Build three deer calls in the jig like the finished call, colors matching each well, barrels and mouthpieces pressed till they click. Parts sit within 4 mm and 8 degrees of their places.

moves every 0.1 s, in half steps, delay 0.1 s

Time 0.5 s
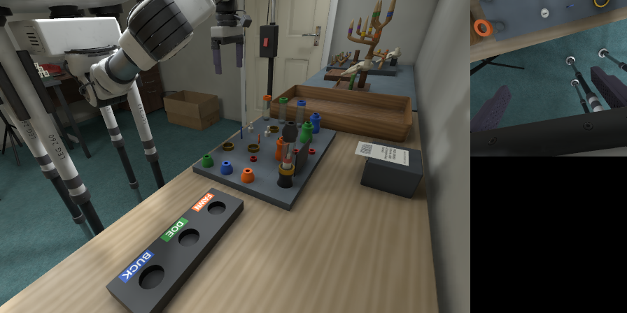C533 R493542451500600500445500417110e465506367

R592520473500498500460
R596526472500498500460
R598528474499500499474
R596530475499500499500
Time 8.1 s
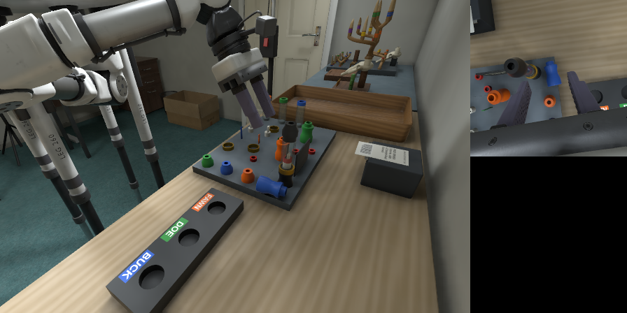C533 R513549354542588477452500412051e408518329

R501508501499500499500
hold
hold
R501508499500498500500
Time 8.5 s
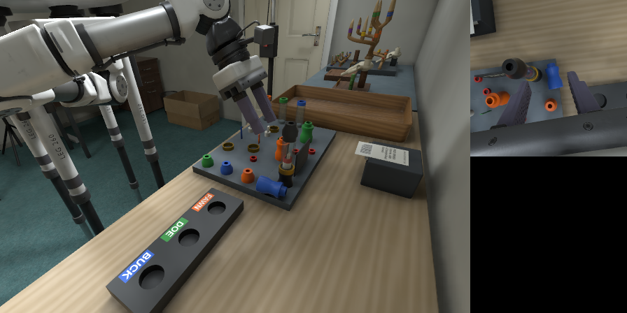C533 R513551354544586476452500412051e407520329

R504516499500496500500
R504532499500496500500
R501544499
R499550499
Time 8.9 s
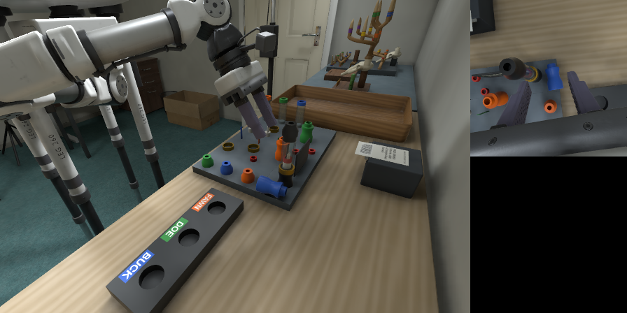C533 R514555354545586477454500411051e407522328

R500548500
R500550500
R500550500
R499550499
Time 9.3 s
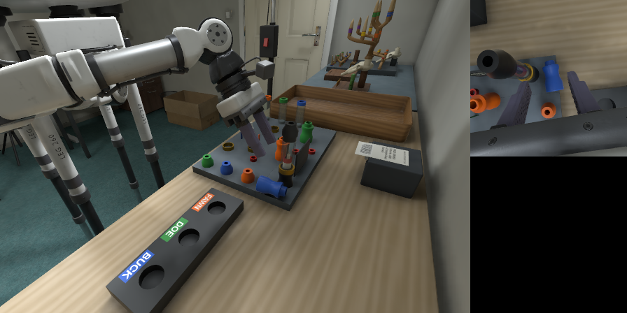C533 R514565353545586477455500411051e406527327

R500548500
R500548500e503528497
R500550500e503530497
R500550500e500528497
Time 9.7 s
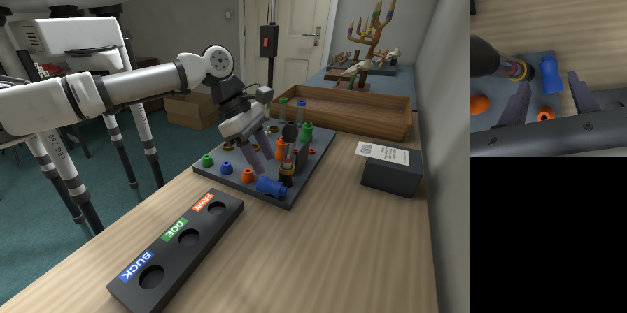C533 R514576353545586477454500411051e406532326

R500548500e497526497
R500548500e501528499
R500548500500500500482
R500534500
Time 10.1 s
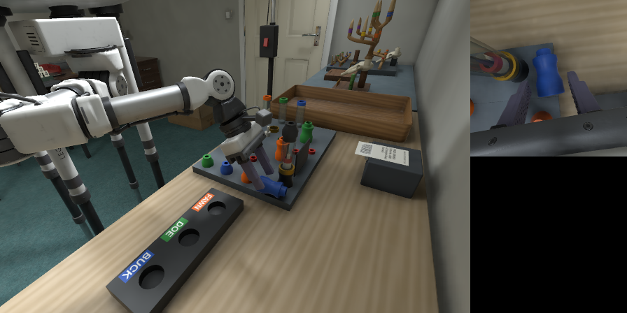C533 R514587353545586477454500411051e406538326

R499518499
hold
hold
hold
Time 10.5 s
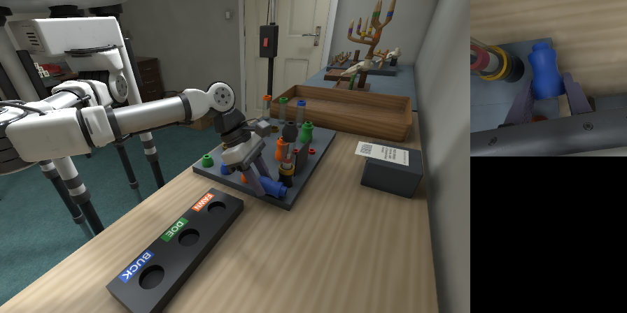C533 R514591353545586477455500411039e406541326

hold
R500484500500500503490
R497466497500502503500
R484464485500516500500
R469476472500532497500
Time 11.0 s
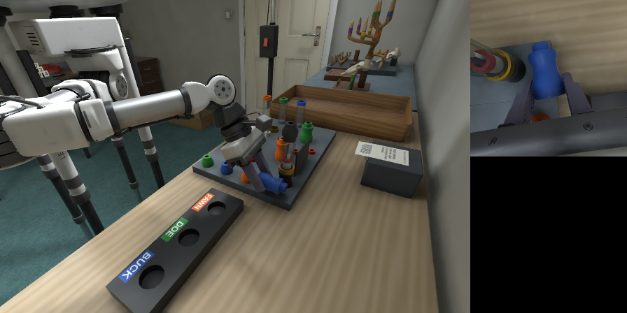C533 R513587353544587476453500412039e406538326

R465488464500536500500
R468492464500536500500
R471494465500534500500
R473496465500534500500
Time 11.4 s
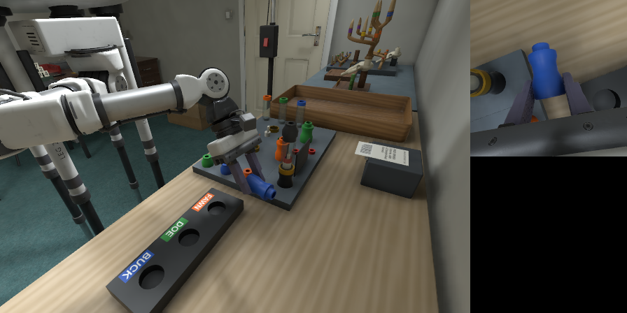C533 R506584345537587466431500427039e403535326

R476498465500534500500e497500500
R478498466499534501500e503498500
R480498466499534501500e506496500
R483500467500534500500
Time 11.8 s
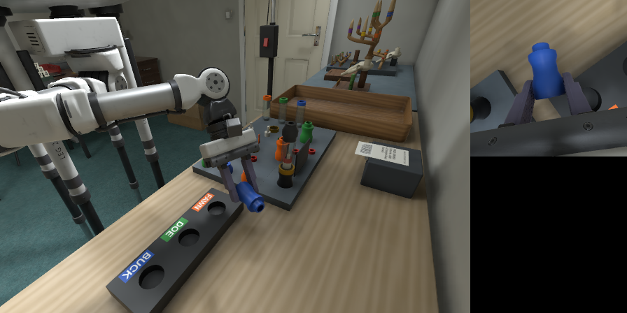C533 R501584338527587458415500447039e402534326

R485500465499534499500
R488500465499534499500
R490500466500534500500
R492500464500534500500
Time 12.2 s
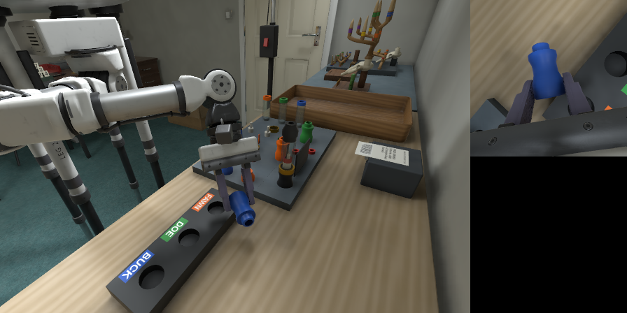C533 R499584330516586452405501470039e403533326

R495500464500534500500
R498500464499534501500
R500502465499534501500e528486504
R503502465499534499500e524476505
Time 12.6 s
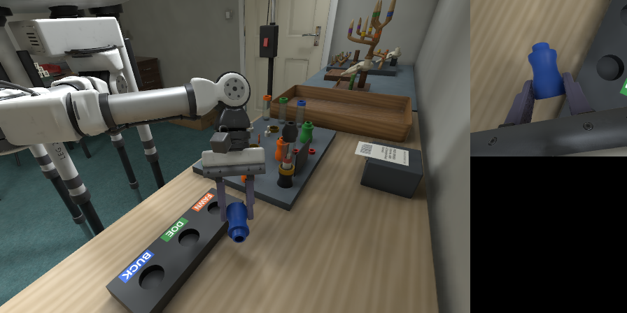C533 R498584322502586450400500495039e408533327

R503504465499534499500e527484506
R506504465500534500500e534484507
R509508465500534500500e536478510
R510510464500534500500e539486510
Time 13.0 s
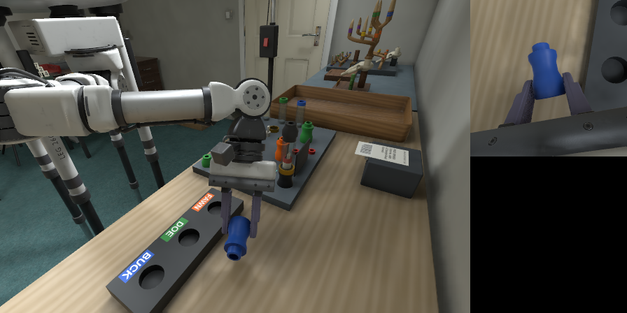C533 R499585315489586451402500521039e414529328

R513514464499532499500
R514520468499528499500
R511530479500520500500
R506532489500512500500
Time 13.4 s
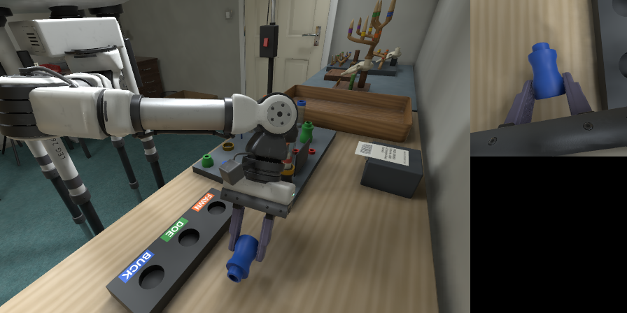C533 R502589308479586454409500542039e422529330

R503522494
hold
hold
hold
R500502500
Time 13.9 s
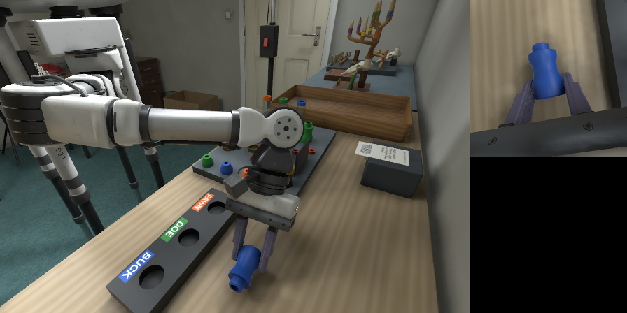C533 R502593306477586455411500545039e425532330

R500506500
R500510500
R500510500
R500510500
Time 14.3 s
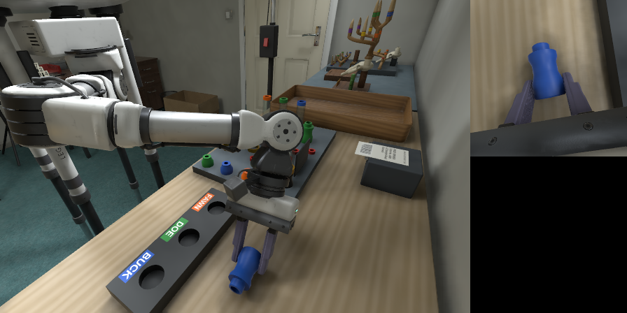C533 R502595306477586455411500545039e425532330

R500510500
R500512500
R500512500
R500510500
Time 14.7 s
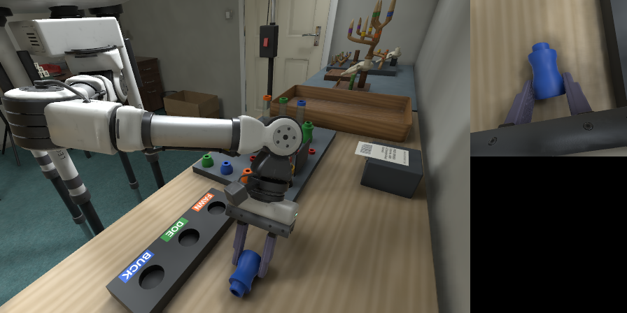C533 R502597306477586455411501545039e425533330

R500500500
hold
hold
hold
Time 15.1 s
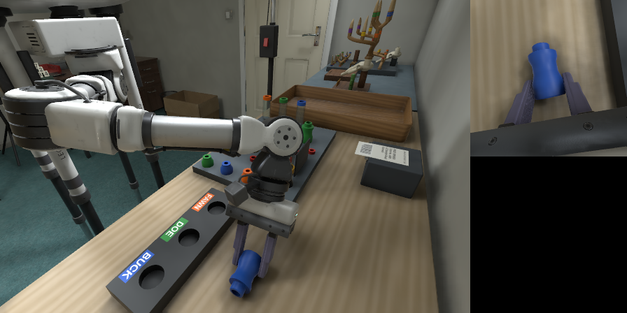C533 R502597307477586455411500545039e425533330

hold
hold
R500500500500500500514
hold
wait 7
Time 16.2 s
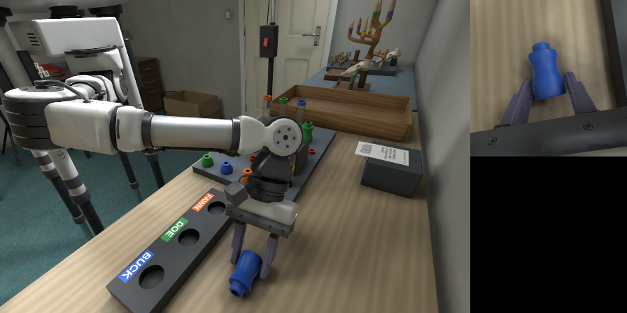C533 R502597307477586455411500545052e425533330

hold
hold
hold
R497500500513500494503
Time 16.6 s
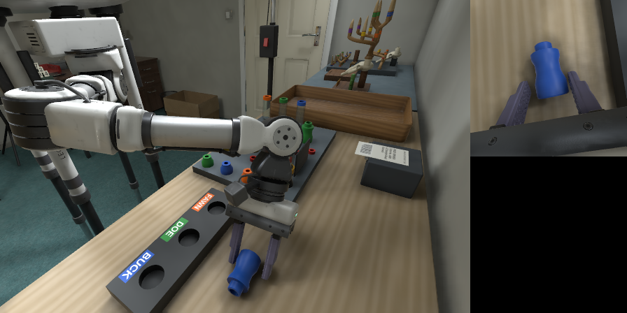C533 R502597307477586455411500545053e425533330

R493500498526500487500
R493498495532500482500
R496498496532500482500
R497498494533500483500
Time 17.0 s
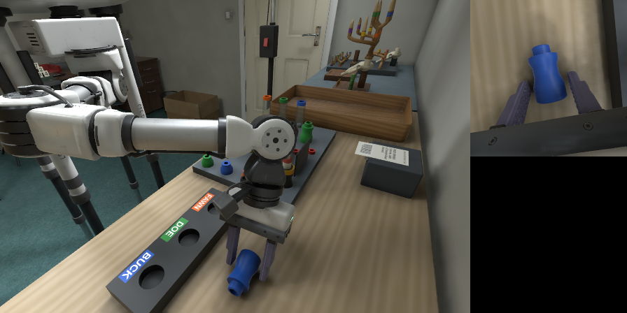C533 R501597306484594469411500545053e419535328

R496500496533500483500
R497498494532500482500
R499498496531500483500
R499498496532500485500
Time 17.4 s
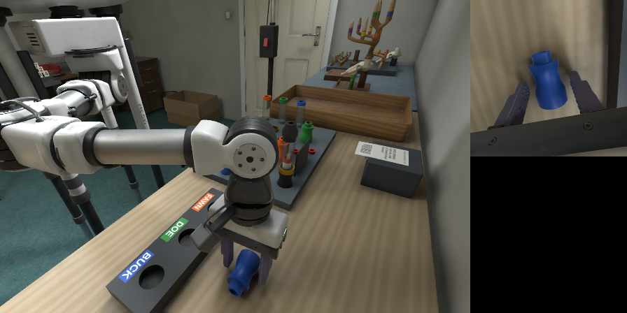C533 R501596305497600493411500545056e413540327

R496500496533498483500
R496498496532500482500
R496498496531500483500
R499498496532500485500
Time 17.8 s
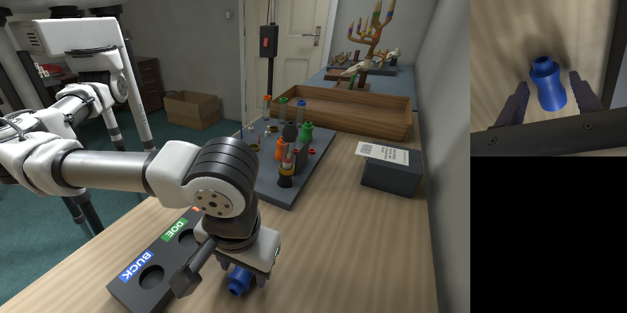C533 R500596304509598517411500545056e410546326

R497498494532500485500
R496498496532500482500
R496496496532500482500
R497498494531500483500
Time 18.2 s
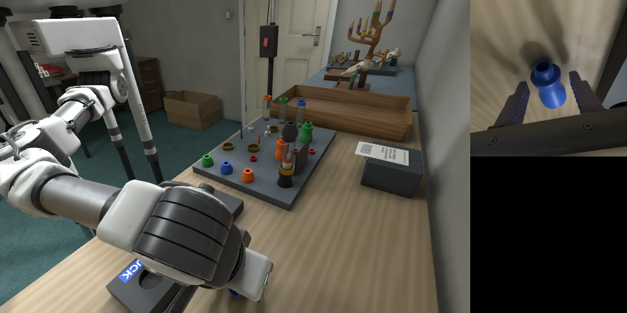C533 R500595303520590539411500545056e410552327

R497498494532498485500
R496496493532498485500
R497496494529500484500
R497498497518500490500
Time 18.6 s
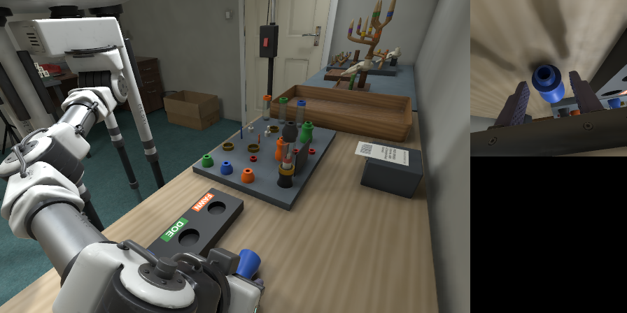C533 R499594302529575560410500544056e415556328

R500500500507500496500
hold
hold
R501510504
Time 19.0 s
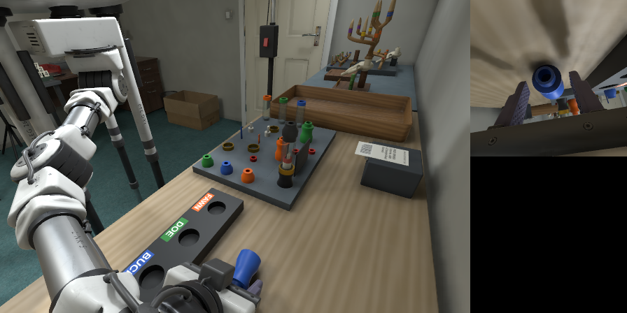C533 R499594301533568566410500545056e417558328

R504520507500500500475
R504520504
R503514500
hold
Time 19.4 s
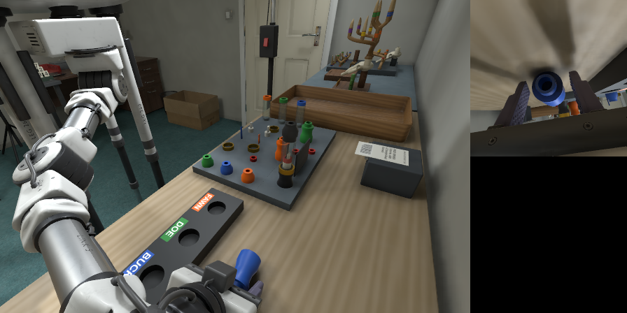C533 R499597302533568566410500544056e417559329

hold
hold
hold
R500502500
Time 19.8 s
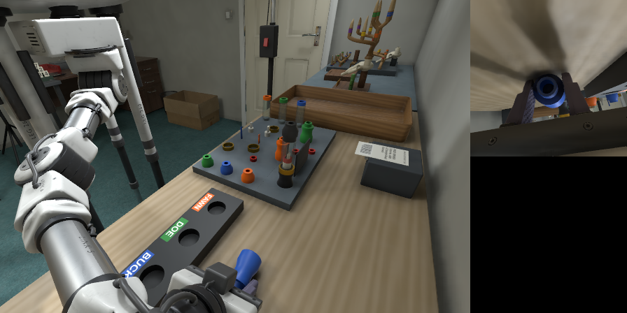C533 R499598302533568566410500544036e417560329

hold
R500502500499500501490
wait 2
R500484500
R497464500497496500500
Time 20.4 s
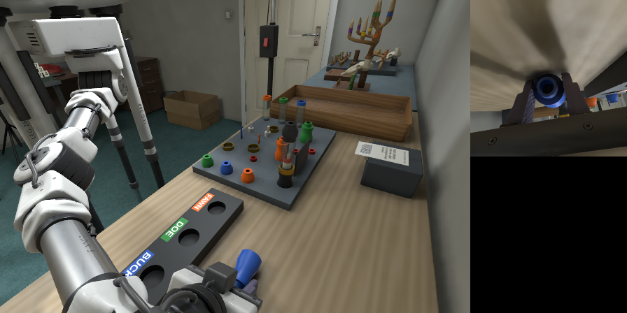C533 R499598302532568566410500544036e417559329

R490452501491492502500
R484454501487486506500
R480464499484482509500
R480472502483480508500
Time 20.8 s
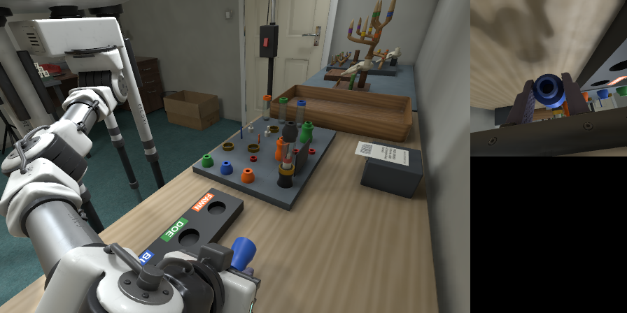C533 R497588302526574562407500538036e416554328

R479480500481482506500
R479484500481482506500e483464496
R479488500481482506500e485464495
R479488498480480505500
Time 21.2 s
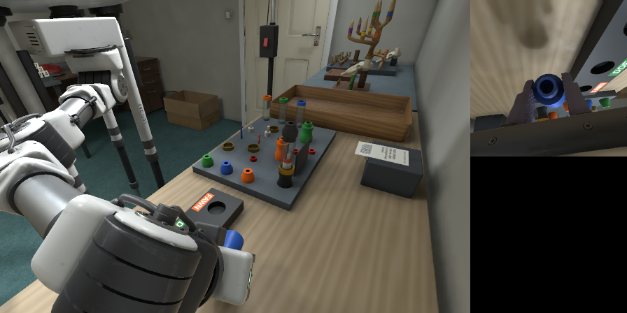C533 R492584302514583554403500524036e414547327

R479492498480480505500
R480492499480482505500e477460499
R480492499480482502500
R482492498480482502500
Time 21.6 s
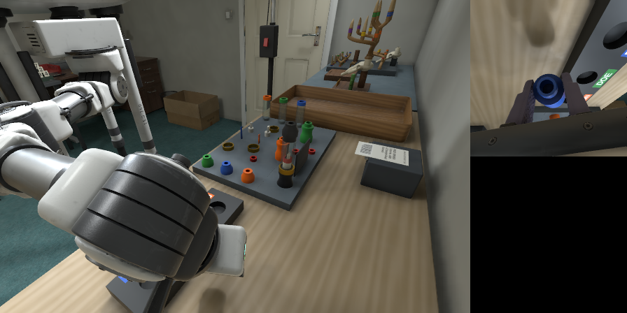C533 R488583302504591542401500510036e410541326

R482496498480482502500
R482496498480480502500
R482494498480480499500
R483494496480482499500
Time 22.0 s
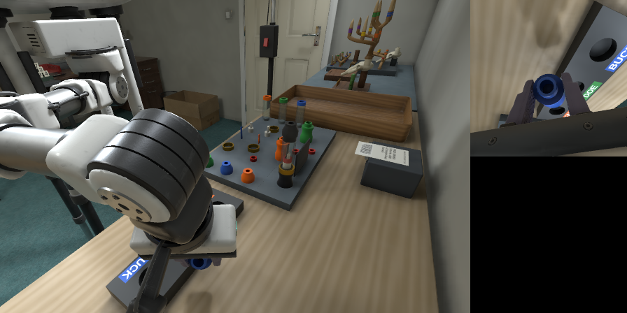C533 R484582301498596528400500496036e405536326

R482496498480482499500
R482496498479482498500
R483496496480482496500
R485496498480480496500
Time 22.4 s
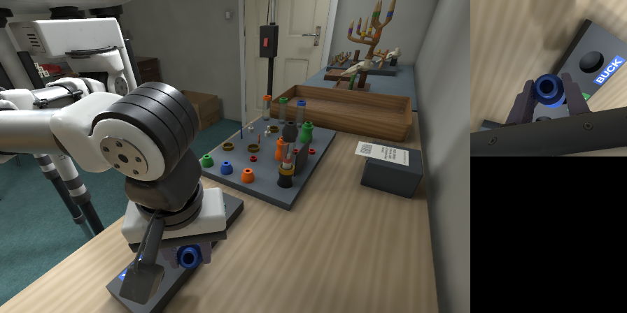C533 R480581301498599512402500482036e398533326

R485496498480480496500
R485496498482482495500
R485494498482482495500
R485494498481482493500
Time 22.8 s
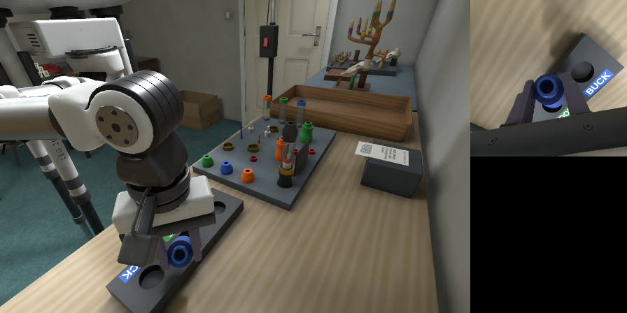C533 R477580300501600498405500469036e390531327

R485494498481482493500
R485494498482482492500
R487494498482480492500
R487496498482480489500
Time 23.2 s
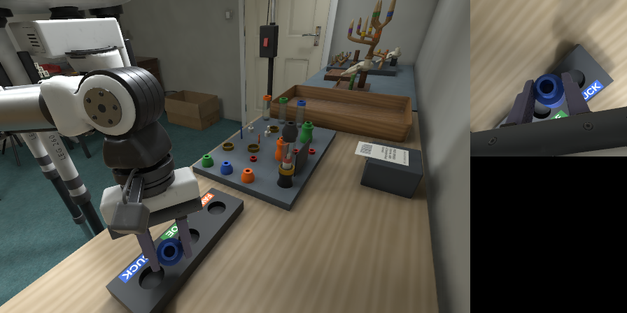C533 R474579299508598484410500456036e382530328

R486496499482482489500
R486494499482482489500
R487494498483482491500
R487496498485482489500
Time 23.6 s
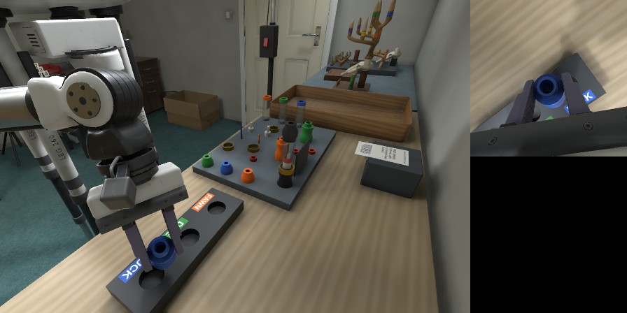C533 R471578299518594473418500443036e372531331

R487496501484480488500
R487496501485480487500
R487496501485482487500
R487496501485482487500
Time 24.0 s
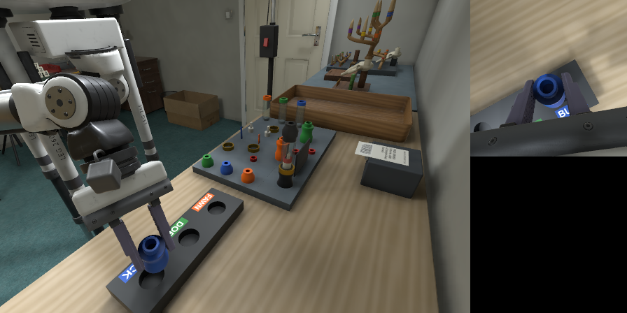C533 R468577299532589466427500432036e362534334

R489496502485482487500
R489498502487480485500
R487500501488480484500
R487500501488482484500
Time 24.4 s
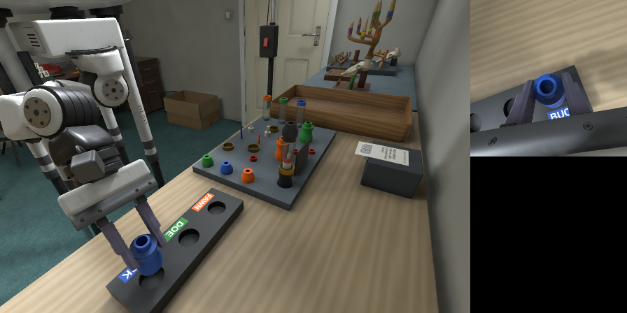C533 R466576299546581463437500422036e352540339

R489502502489484485500
R491506502491486487500
R494514503495490491500
R497520503496494496500
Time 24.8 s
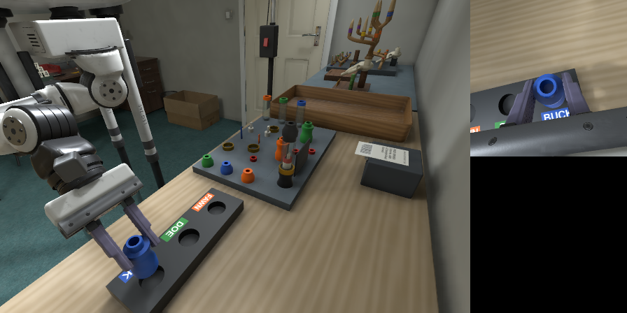C533 R464577300558572463446500416036e343549345

R499514501
hold
hold
R501502499
R503506497
